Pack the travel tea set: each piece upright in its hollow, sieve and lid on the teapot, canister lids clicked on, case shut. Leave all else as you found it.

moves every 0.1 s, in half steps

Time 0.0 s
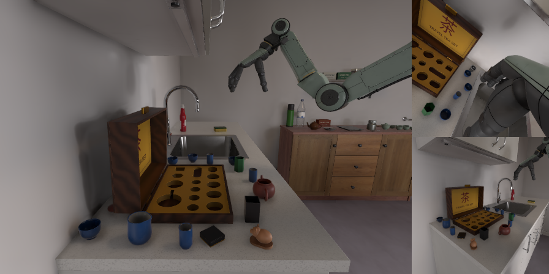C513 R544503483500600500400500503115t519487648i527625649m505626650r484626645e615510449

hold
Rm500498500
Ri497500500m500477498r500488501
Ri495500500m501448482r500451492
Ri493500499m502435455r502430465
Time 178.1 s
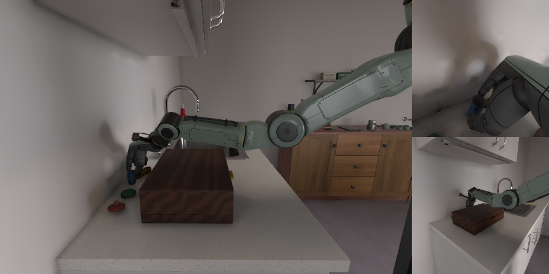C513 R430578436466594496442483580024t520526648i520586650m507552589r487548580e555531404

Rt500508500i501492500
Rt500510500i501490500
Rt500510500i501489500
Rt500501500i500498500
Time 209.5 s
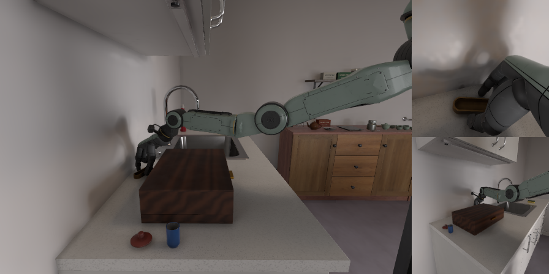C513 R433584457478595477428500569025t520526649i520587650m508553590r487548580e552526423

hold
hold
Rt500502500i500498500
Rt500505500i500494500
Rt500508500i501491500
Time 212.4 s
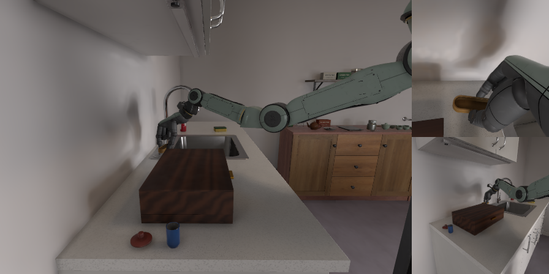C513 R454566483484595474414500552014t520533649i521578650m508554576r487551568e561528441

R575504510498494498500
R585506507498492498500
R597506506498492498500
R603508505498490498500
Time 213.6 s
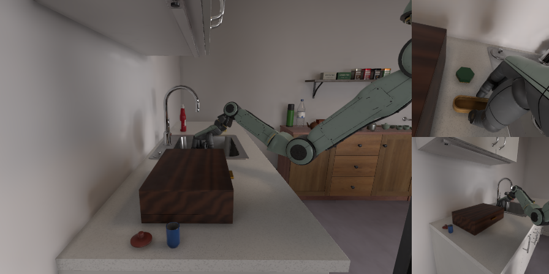C513 R493581486488595471409501541014t520533649i521578650m508554576r487551568e588558439

hold
hold
R498506500497500494500
R496512500497498492500
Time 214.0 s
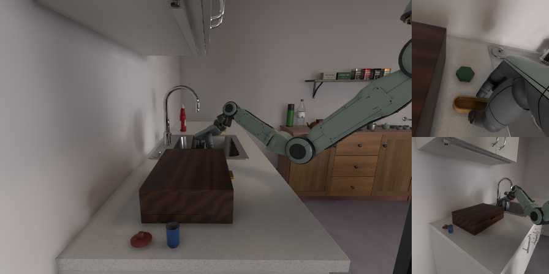C513 R492582486490595470409503541014t520533649i521578650m508554576r487551568e588557440

R496514502499498494500
R498512502500500496500
hold
hold
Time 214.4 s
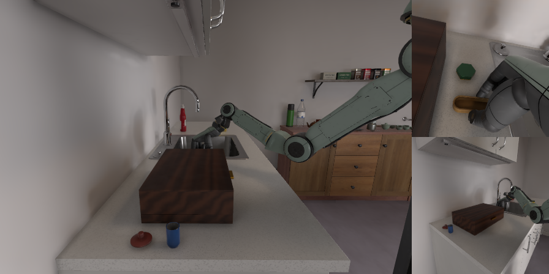C513 R492584486493595470409506541014t520533649i521578650m508554576r487551568e586556441

Rt501510498i501491498r500501500
Rt500503499i500497499r500501500
Rt500499500i500501500r500499500
Rr500499500
Rt500499500
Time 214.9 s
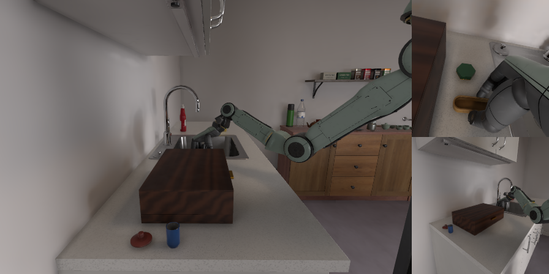C513 R492584486493595470409506541016t520531649i521579650m508554576r487551568e586556440

Rt500499500i500501500
Rt500497500i500503500
Rt500494500i499508500m500499504r500499503
Rt500495500i499506500m500498508r500499506
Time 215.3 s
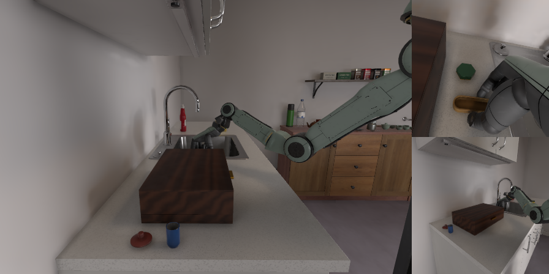C513 R492584486493595470409506541023t520527649i520585650m508553578r487550569e586556440

Rm500499510r500500508
Rr500499507
Rm500501506r500499506
R500498500m500500503
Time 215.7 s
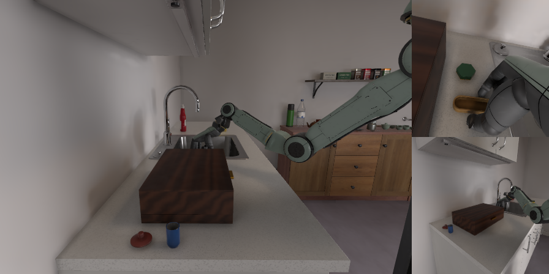C513 R492584486493595470409506541025t520525649i520586650m508552588r487549578e586556440

R500490500m500500503
R500478500r500500501
R500466500
R500454500
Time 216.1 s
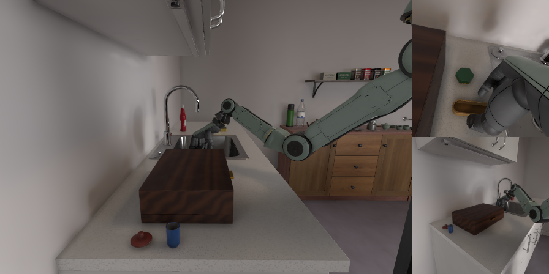C513 R492578486492595470409506541025t520525649i520587650m508552589r487549580e586555441

R502432500
R502410498
R505404490506494503500
R510410479511486507500t500499500i500502500
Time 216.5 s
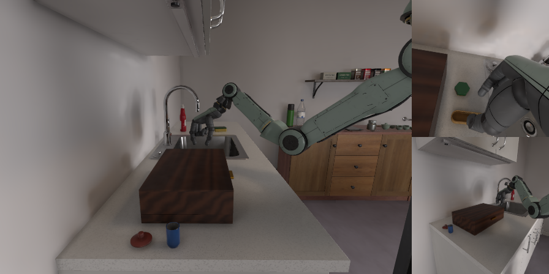C513 R493559485491596473408502538025t520525649i520587650m508552589r487549580e582550444

R515432469515480509500t500496500i500505500
R519456462519476512500t500492500i500508500
R522478458521474514500t500490500i500510500
R522488458521472514500t500488500i500511500
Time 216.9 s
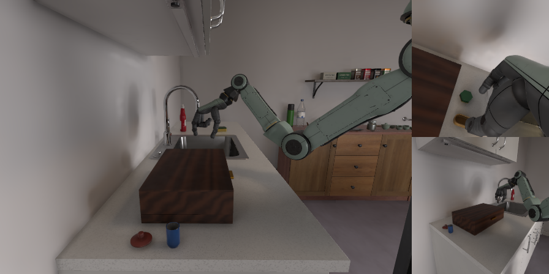C513 R497550477485598486403488521038t520517649i520596650m508552589r487549580e584553441

R522494458521472514500i500508500
R520498458521472514500
R520502458519474514500
R523502460519474514500
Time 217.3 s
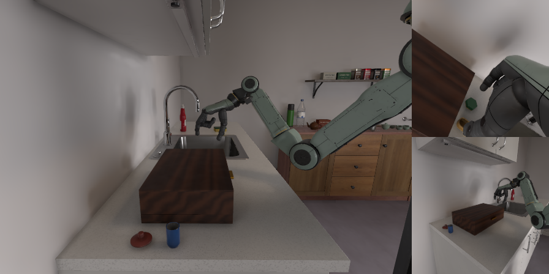C513 R502550469475597499403475498048t520510649i520602650m508552589r487549580e590561436

R525502460521472514500
R523502462521474516500
R523502462521474516500
R523502460521474514500
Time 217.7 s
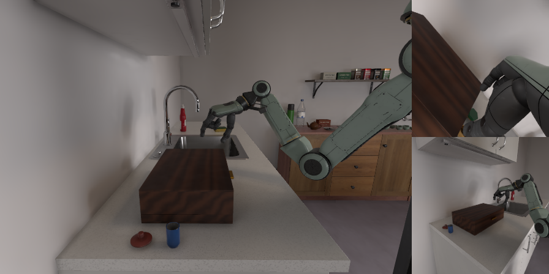C513 R506550461463592510410466473048t520510649i520602650m508552589r487549580e597568430

R523502460519474514500
R523504460519472514500
R523502462521472514500
R523502464521474514500
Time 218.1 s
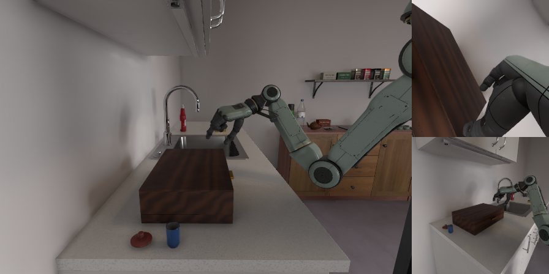C513 R511550452450585516422463449048t520510649i520602650m508552589r487549580e604573425

R523502462521474514500
R523504462521474514500
R523504464521474514500
R523504464521474514500
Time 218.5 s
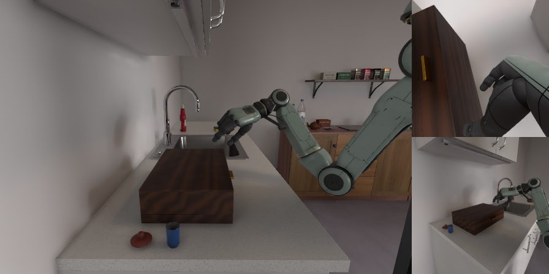C513 R516550444437575518438466429048t520510649i520602650m508552589r487549580e610577419

R523502462521474514500
R523502462519474514500
R523504464521474514500
R523504464521472514500
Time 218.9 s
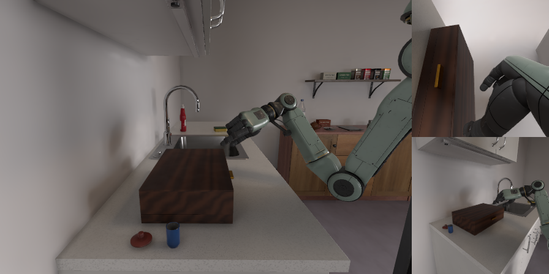C513 R520550436425564517458473413048t520510649i520602650m508552589r487549580e616580415

R523502464521472514500
R521506464521474514500
R521510464521474514500
R523514464521474514500
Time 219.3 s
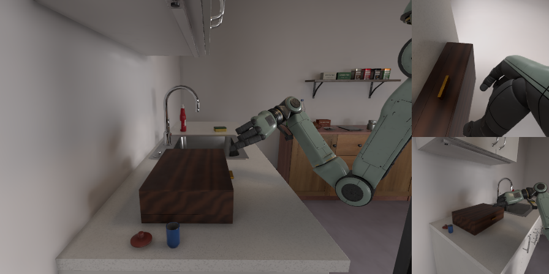C513 R525551427416553510479485403048t520510649i520602650m508552589r487549580e620581411

R521522466521474514500
R521536468521474512500
R518558472517478511500
R512572479511484509500
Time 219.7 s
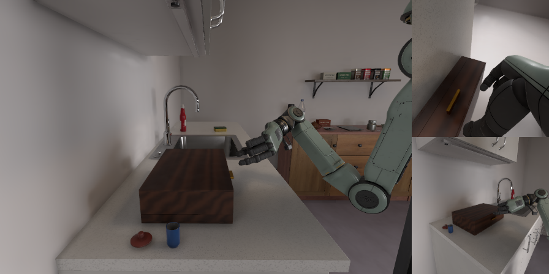C513 R529561420410543502497498400048t520510649i520602650m508552589r487549580e627584404

R505564490506492503500
R502546498
R500524500
hold
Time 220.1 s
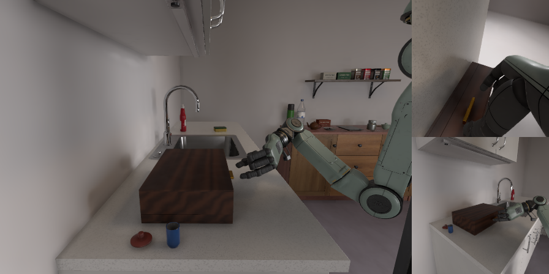C513 R529569419409542501499500400048t520510649i520602650m508552589r487549580e632584399

R500500500500500500500
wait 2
R488504499
R476508498
R470510499
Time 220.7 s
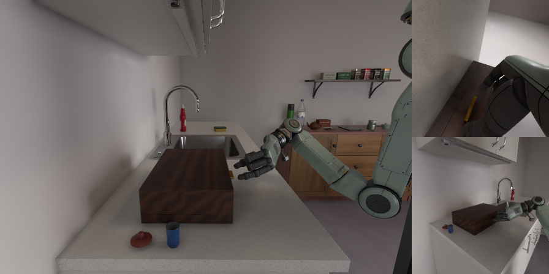C513 R527570419409542501499500400048t520510649i520602650m508552589r487549580e631584399

R470512501
R474510500
R482508500
hold
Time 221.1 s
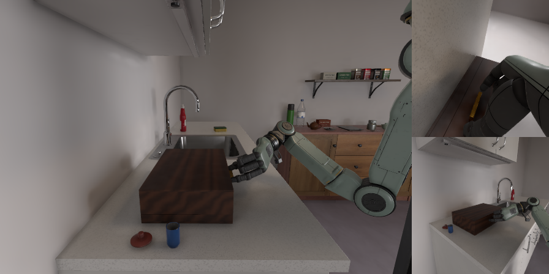C513 R521572419409542501499500400048t520510649i520602650m508552589r487549580e629584401

R498500500
hold
Rt500505500i500497500
Rt499508500i499494500
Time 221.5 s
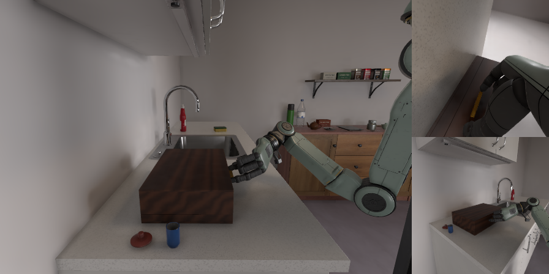C513 R521572419409542501499500400047t520511649i520601650m508552589r487549580e629584401

Rt499511500i499491500
Rt499512500i500489500
Rt499511500i500489500
R498500498500498500500t499505500i500498500
Rt500509498i502489498m500500499r500500499
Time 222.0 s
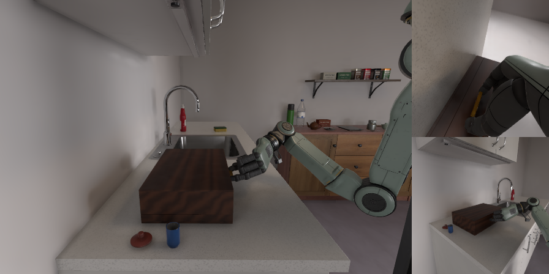C513 R521572419409542501499500400035t520518649i519592650m508552589r487549580e629584401

Rt500521496i503478495m500500496r500500496
Rt501530493i504469492
Ri504471493m500500496r500500496
Rt502532493i505469492m500500496r500500497
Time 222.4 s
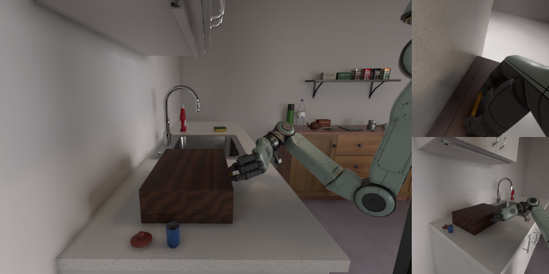C513 R521572419409542501499500400032t520520649i519590650m508552585r487549575e629584401

Rm500500496r500500497
Rm500500496r500500497
Rm500500496r500501497
hold
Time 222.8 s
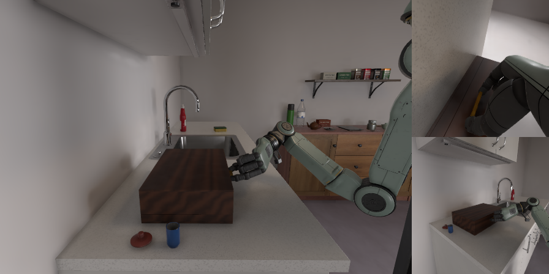C513 R521572419409542501499500400032t521520649i520590650m508552580r487549571e629584401

R498494500t501532493m500500496r500501497
R496482500
R492462501500498504500
R486444499501498506500m500502499r500501498
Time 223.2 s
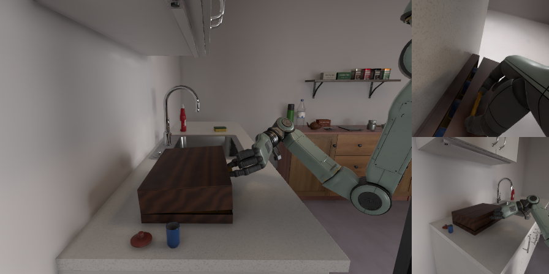C513 R520567419409541501499500400032t522520649i520590650m508552577r487550569e627584402

R478432500501500506500
R470422501499500506500
R464418499499498508500
R456418500501498508500
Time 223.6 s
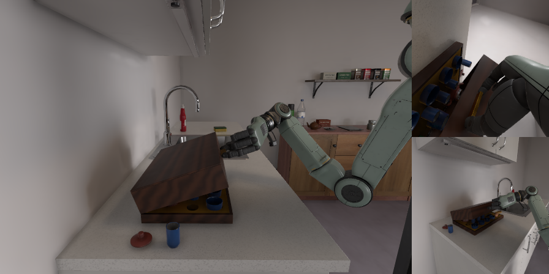C513 R514550419407537501499500400033t521520649i520590650m508554576r487551567e618581409

R450422500501500508500
R446426499499500510500
R440432499499500510500
R436438500501498508500
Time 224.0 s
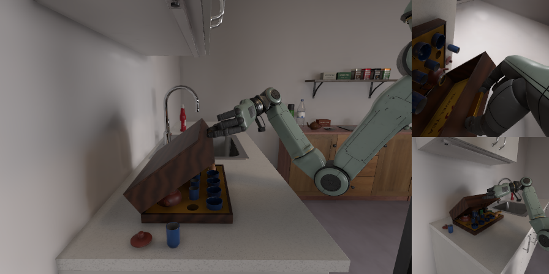C513 R502534419405532501499500400033t521520649i520590650m508554576r487551567e604575417

R430442500501498508500
R426448500499500508500
R424456499499500508500
R422460499499498508500
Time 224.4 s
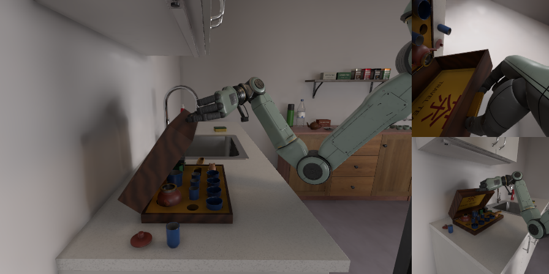C513 R485523419404528501499500400033t521519649i520589650m508554576r487551567e590567421

R418466499
R416472499500500504500
R415478497
R415484497
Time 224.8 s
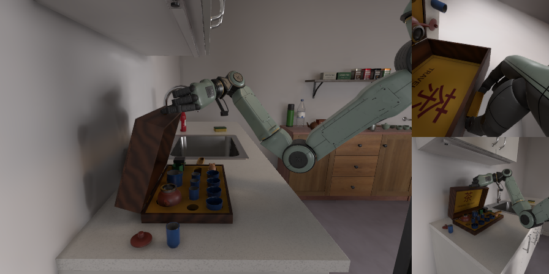C513 R469518420404526500500500400034t520519649i520589650m508554576r487551567e577558423

R417490497
R421496497
R438500497
R458500498
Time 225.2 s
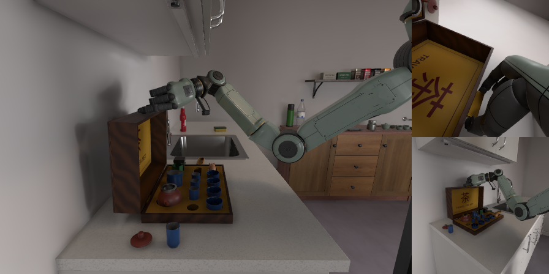C513 R450517420404526500500500400034t521519649i520589650m508554576r487551567e568549423

R474500496
R480500496
R482502496
R482502496
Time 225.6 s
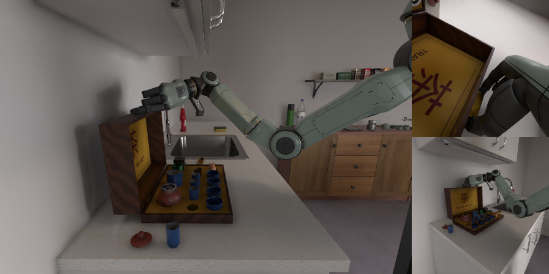C513 R445518420404526500500500400034t521519649i521589650m508554576r487551567e565546423

R486500497
hold
hold
hold
R502498498500500500500t502532492r500501500
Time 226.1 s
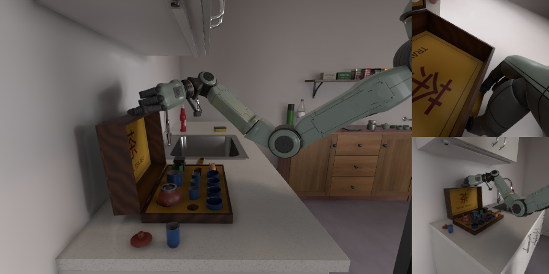C513 R444518420404526500500500400034t521519649i521589650m508554576r487551567e564545423

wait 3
Rt501520497i501482497
Rt500503500i500497500
Rt500499500i500501500
hold
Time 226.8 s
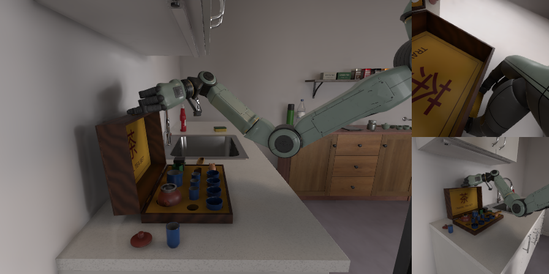C513 R444518420404527500500500400037t522516649i520590650m508554576r487552567e564545423

R502500500t499500500i500501500
Ri500501500
Rt499497500i500504500
Rt499495500i500508500m500499505r500498505
Rt499492500i500511500m500498509r500497508
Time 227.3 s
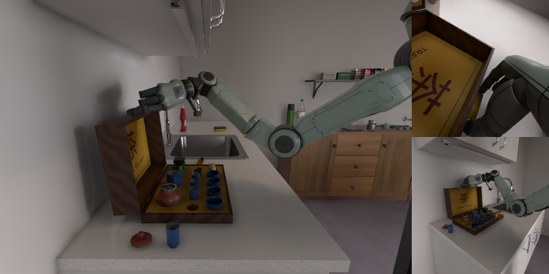C513 R444518420404526500500500400044t521512649i520596650m508553579r487550570e564545423

Rt499492500i499512500m500498509r500497508
Rt499492500i499511500m500500507r500499507
Rm500500505
Rr500500503
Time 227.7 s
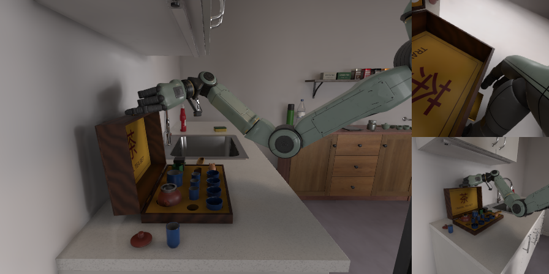C513 R444518420404526500500500400058t519504649i519609650m508552588r487549578e564545423

hold
Rr500500501
hold
R504498500t500496500i500504500m500500501
R518494498t500494500i500507500
R532490497
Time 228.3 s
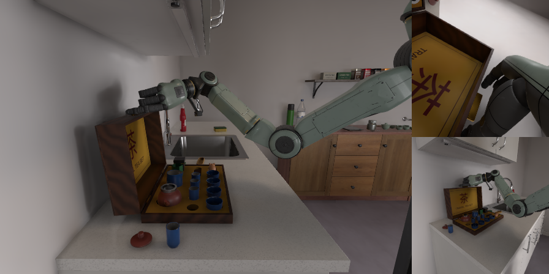C513 R445518420404526500500500400064t519499649i519613650m508552590r487549579e565546423

R544488498
R546486500500500502500
R538490501
R524494500
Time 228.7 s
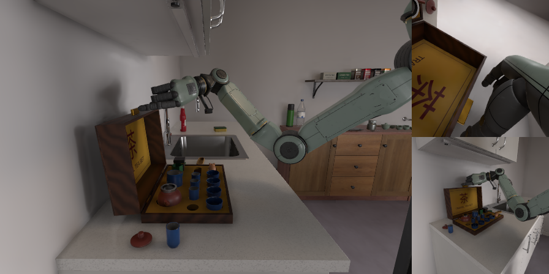C513 R455515420403525501499500400068t519497649i519616650m508552590r487549579e569550423

R510498499
hold
hold
hold
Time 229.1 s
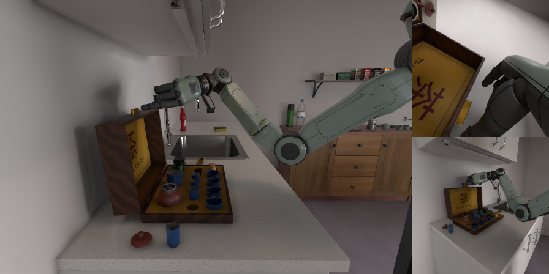C513 R456515419403526501499500400068t519497649i519616650m508552590r487549579e570551423

R505508486497504492500t500502500i500498500
R509518469492508483500t500505500i500494500
R514528455490512477500t500508500i500491500
R518534448488516473500t500510500i500490500
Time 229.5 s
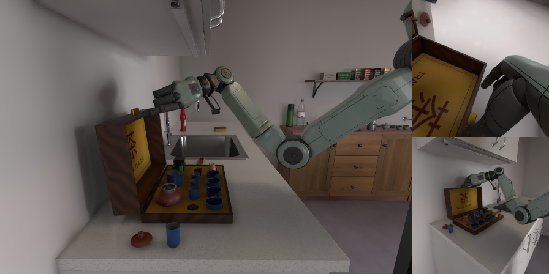C513 R459520412408539505492495400058t519503649i519608650m508552590r487549579e570553419

R517536444487518471500t500510500i500490500
R517536444487516471500t500510500i500490500
R517536444487516469500t500510500i500489500
R515536446487516469500t500509500i500489500
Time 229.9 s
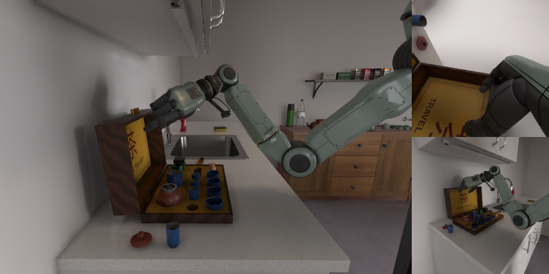C513 R463529400421560512477488403040t519515649i519595650m508552590r487549579e571556411

R515536446487516471500t500509500i500495500
R517536446487516471500t500502500i500496500
R517536446487516469500t500503500
R515538446487516469500i500495499
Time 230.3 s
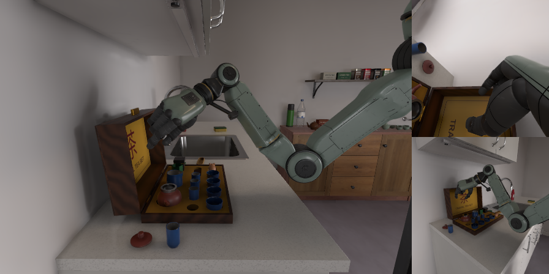C513 R467537390436575514464486408032t519520649i519590650m508552590r487549579e570557403

R513538447487516471500t501508499i501491499m500500497r500500498
R515538446485516471500t500501500i500501500m499500500r500500501
R515538446485516471500r500500501
R516538448487516469500i499505500
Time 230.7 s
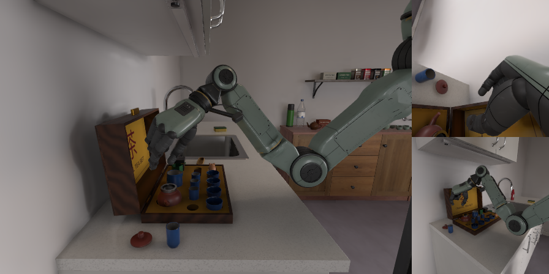C513 R472547377459590512448488416029t519523649i520589650m508552589r487549580e569557396

R516538448487516469500t500499500
R514538449487516471500
R514538449487516471500
R516540448487516471500
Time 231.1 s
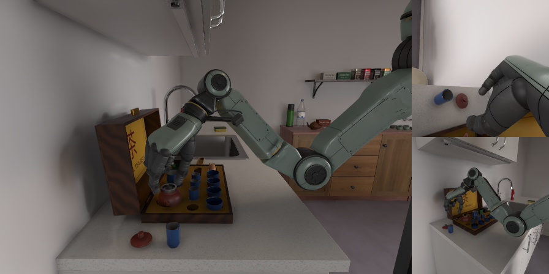C513 R476557365483598507435494424029t519522649i519590650m507552590r487549580e568556390

R514540449487516471500
R512540453488516473500
R509538469490510483500
R505536488495504492500
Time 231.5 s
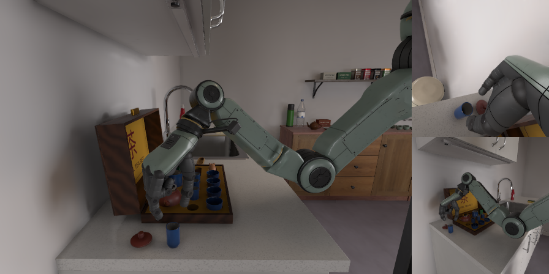C513 R479566356500600500428500431029t519522649i519590650m507552590r487549580e568556387

R502520498
hold
R500500500
hold
R500502500
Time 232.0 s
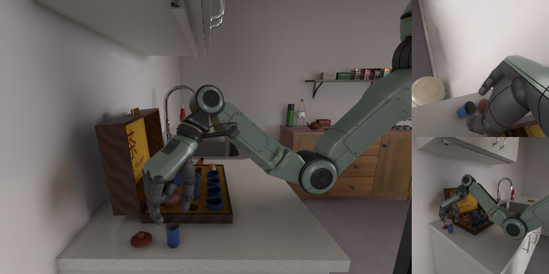C513 R479567356500600500427500431029t519522649i519590650m507552590r487549580e569557387

R500512498
R500526498
R500536498
R500538498
